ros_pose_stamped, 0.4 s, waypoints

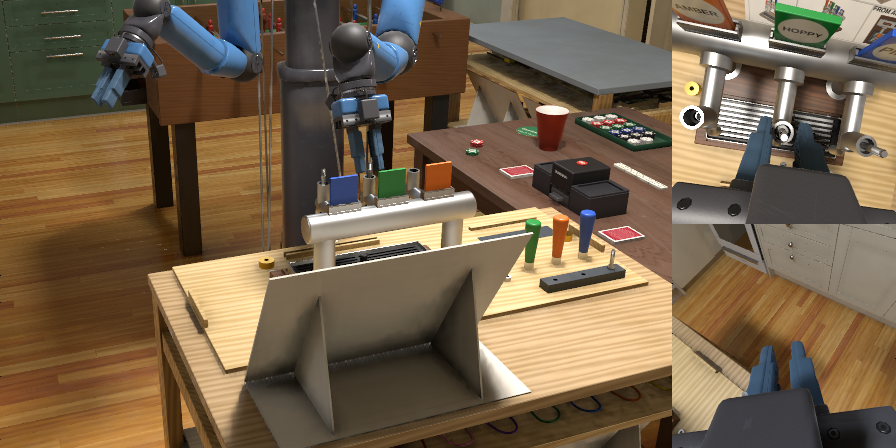R 392 -478 341, 63 -44 -64, -58 -81 0, 16. L 614 -1 261, 41 9 -91, 22 -98 0, 24. Base. Camera 2126 -322 838, -90 15 -41, 17 99 1
right_pose: {position: {x: 0.3917, y: -0.4781, z: 0.3412}, orientation: {x: 0.863, y: -0.276, z: 0.403, w: 0.129}}
right_gripper: {position: 0.0155}
left_pose: {position: {x: 0.6145, y: -0.0011, z: 0.2613}, orientation: {x: -0.971, y: -0.106, z: -0.214, w: 0.024}}
left_gripper: {position: 0.0244}
base: {forward: 0.0000, left: 0.0000, turn_left: 0.000}

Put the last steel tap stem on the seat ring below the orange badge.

right_pose: {position: {x: 0.3917, y: -0.4781, z: 0.3413}, orientation: {x: 0.863, y: -0.276, z: 0.404, w: 0.129}}
left_pose: {position: {x: 0.6253, y: 0.0011, z: 0.2666}, orientation: {x: -0.971, y: -0.106, z: -0.214, w: 0.023}}
base: {forward: -0.0001, left: 0.0001, turn_left: 0.000}
